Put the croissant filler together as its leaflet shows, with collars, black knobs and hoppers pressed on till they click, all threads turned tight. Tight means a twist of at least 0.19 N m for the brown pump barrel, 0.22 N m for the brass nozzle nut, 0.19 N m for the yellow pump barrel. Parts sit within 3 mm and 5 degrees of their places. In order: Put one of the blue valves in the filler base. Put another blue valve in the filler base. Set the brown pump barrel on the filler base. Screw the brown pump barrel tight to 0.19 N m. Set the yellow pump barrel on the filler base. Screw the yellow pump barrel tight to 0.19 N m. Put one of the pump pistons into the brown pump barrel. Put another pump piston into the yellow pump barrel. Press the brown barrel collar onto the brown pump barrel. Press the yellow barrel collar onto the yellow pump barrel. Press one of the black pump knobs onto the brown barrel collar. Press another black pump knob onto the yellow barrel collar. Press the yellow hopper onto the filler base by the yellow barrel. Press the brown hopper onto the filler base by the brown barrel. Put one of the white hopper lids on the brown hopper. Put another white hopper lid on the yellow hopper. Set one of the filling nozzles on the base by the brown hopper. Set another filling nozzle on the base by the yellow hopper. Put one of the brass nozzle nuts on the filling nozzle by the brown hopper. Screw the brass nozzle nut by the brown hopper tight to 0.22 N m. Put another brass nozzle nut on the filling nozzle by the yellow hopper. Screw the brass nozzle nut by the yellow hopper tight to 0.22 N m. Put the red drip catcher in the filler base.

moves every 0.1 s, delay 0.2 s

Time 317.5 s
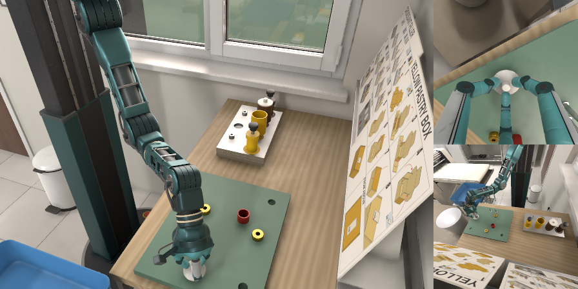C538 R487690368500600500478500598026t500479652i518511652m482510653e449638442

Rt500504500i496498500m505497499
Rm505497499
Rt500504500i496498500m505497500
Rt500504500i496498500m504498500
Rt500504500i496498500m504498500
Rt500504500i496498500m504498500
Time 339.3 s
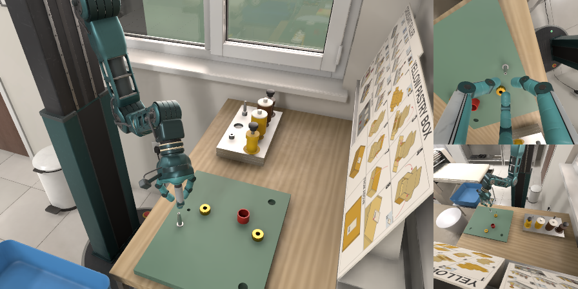C538 R474675406500600501475499597023t500480652i517510652m483510652e433645471

R501509501
R501502500
hold
hold
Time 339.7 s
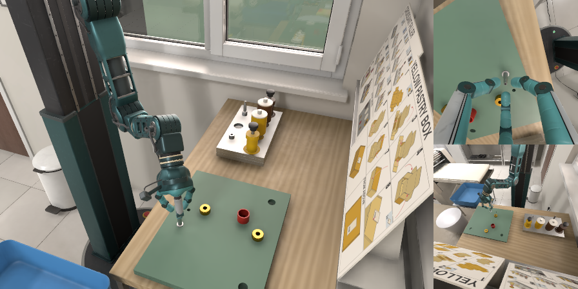C538 R474680406500600500475500597023t500480652i517510652m483510652e432645473

R501504500
R501508500
R501513501
R500516500
R500517500
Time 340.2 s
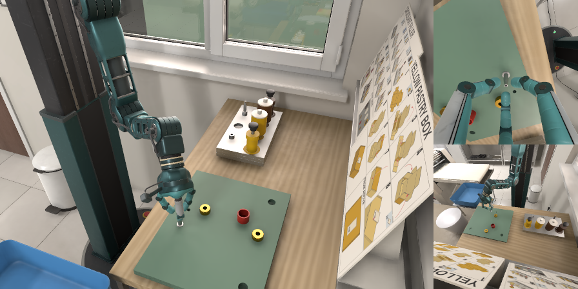C538 R474683406500600500475500597023t500480652i517510652m483510652e432645473

R500516500
R500512501
R500508500
hold
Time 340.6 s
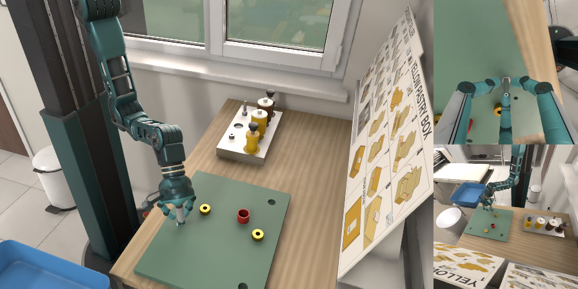C538 R474690406500600500475500597023t500480652i517510652m483510652e431646475

hold
hold
Rt500505500i496498500m504498500
hold
Rt500505500m504498500
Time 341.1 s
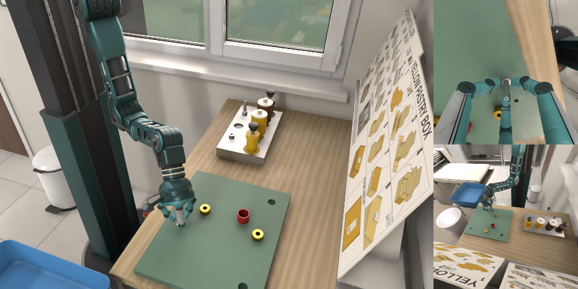C538 R474691406500600500475500597022t500481652i517510652m483510652e431646475

Rt500505500i496498500m504497500
Rt500505500i496498500m504498500
Rt500505500i496498500m504498500
Rt500501500i498499500m505497500
